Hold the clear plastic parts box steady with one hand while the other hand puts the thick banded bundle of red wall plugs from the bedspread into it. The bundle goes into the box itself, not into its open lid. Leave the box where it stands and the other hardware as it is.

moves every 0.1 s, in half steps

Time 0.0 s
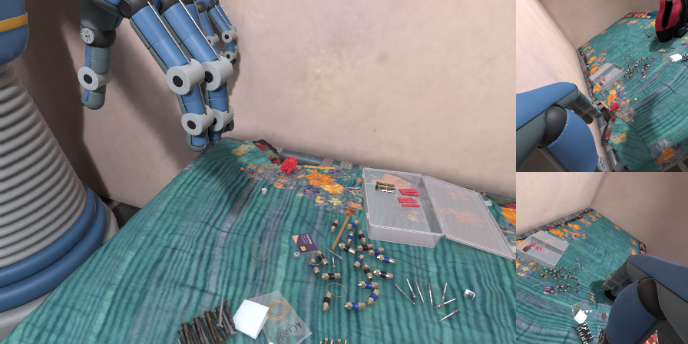C534 R465545346500600500593500463154t526483696i537667699m507668700r478668694e378385340 L456566471500600500407500537154t526517696i537333699m507332700r478331694e437394479

R497496500 L498496499
Rt511506502i500505498m500501500
Rt559542501i503524489m500514498r499506498
R497498498t592589479i506545473m500536493r498519493
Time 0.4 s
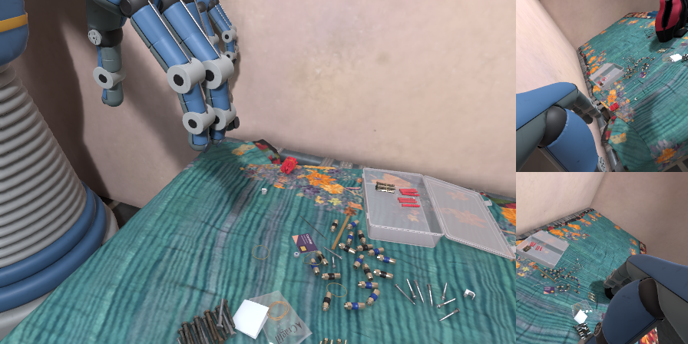C534 R465545346500600500593500463146t568507700i539681693m507678699r477672692e378385341 L456566471500600500407500537154t526517696i537333699m507332700r478331694e437393480

Rt578627447i509552462m501554481r494546477
Rt513633427i506535471m501556468r494545474
Rt470594444m501529479r494535473
Ri501509491m500516485r497516485
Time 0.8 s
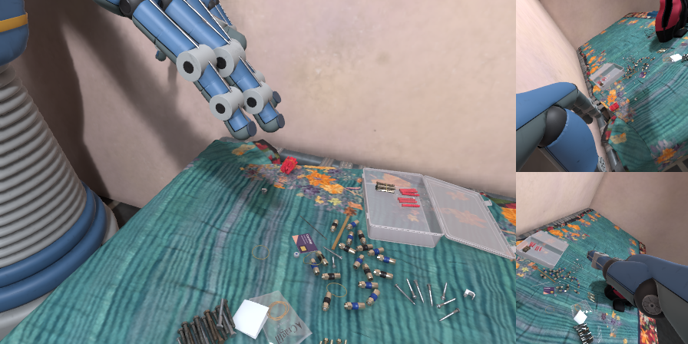C534 R466545346500600500593500463045t604658622i545720665m508737670r470725662e378385340 L456566471500600500407500537154t526517696i537333699m507332700r478331694e437393480

Ri501507492m500508492r498510490
Rt493504498
Ri501505494r500502498 Li499500500m500503500
Rt498501500 Li496500500m500531498r500517502
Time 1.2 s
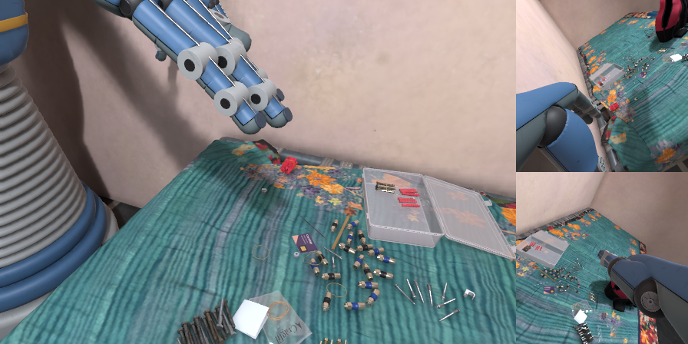C534 R465545346500600500593500463043t593666618i546725660m508745663r469731655e378385341 L456566471500600500407500537154t526517696i536333698m507335700r478332694e437393480

Ri501505494 Li493500499m501569477r500566490
Ri501505494 Li492500499m503584440r502593454
Rt501500500 Li494499499m503559434r504576417
Ri501504495 Lm502524455r504533429
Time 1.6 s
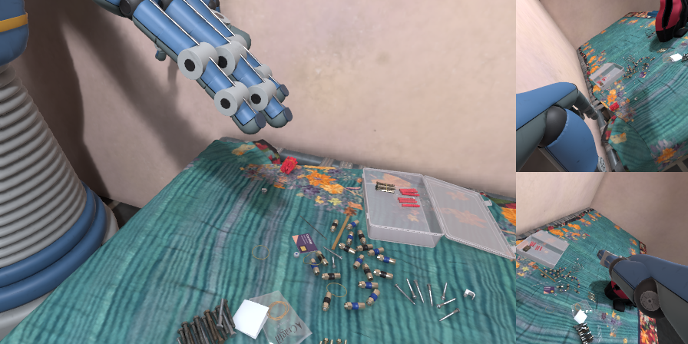C534 R465545346500600500593500463046t595665618i547729655m508745663r469731655e378385341 L456566471500600500407500537111t526517696i527332697m510428635r481435627e437393479

Rt502499500i500504494 Li499500500
Lm500502490r500500490
Rt498501500i500504495 Lt500499500i500501500m501500493
R503502502500498497500t497501500i501503496 L505496496t500491502i500509503
